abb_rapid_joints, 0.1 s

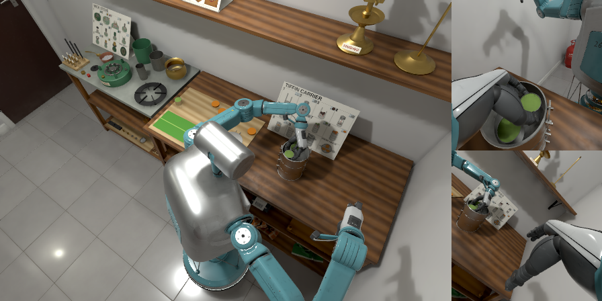R joints 116 87 -50 113 113 -88 7, 381 -360 417, 23 13 -97, 84 48 26, 96, tips 15 -12 123, 21 106 124, 4 106 125. L joints 94 20 -76 61 126 -92 -36, 489 58 179, -53 0 -85, 0 100 0, 27, tips 15 -18 124, 15 -74 125, 6 -45 64. Torso joints 252. Base. Camera -64 -475 1296, 21 52 -83, 90 -44 -5
T_ROB_R: MoveAbsJ [116.3,87.3,-50.1,113.1,112.6,-87.7,6.8], vmax, fine, tool0;
T_ROB_R: g_MoveTo 96.0;
T_ROB_R: Set_thumb [15.0,-12.0,123.1];
T_ROB_R: Set_index [21.2,105.6,124.3];
T_ROB_R: Set_middle [4.1,106.3,125.3];
T_ROB_L: MoveAbsJ [94.0,19.8,-76.2,60.9,126.3,-91.9,-35.5], vmax, fine, tool0;
T_ROB_L: g_MoveTo 27.1;
T_ROB_L: Set_thumb [15.3,-17.5,124.4];
T_ROB_L: Set_index [15.4,-74.4,125.0];
T_ROB_L: Set_middle [6.3,-44.8,64.3];
Set_torso [251.5];
Set_base [0.0,0.0,0.0];

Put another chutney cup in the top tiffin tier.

T_ROB_L: MoveAbsJ [92.9,19.9,-76.3,61.0,125.6,-91.2,-36.3], vmax, fine, tool0;
T_ROB_L: g_MoveTo 11.9;
T_ROB_L: Set_thumb [16.2,-23.6,123.1];
T_ROB_L: Set_index [15.2,-69.0,124.5];
T_ROB_L: Set_middle [6.3,-44.8,64.2];
Set_base [-0.1,0.0,0.0];
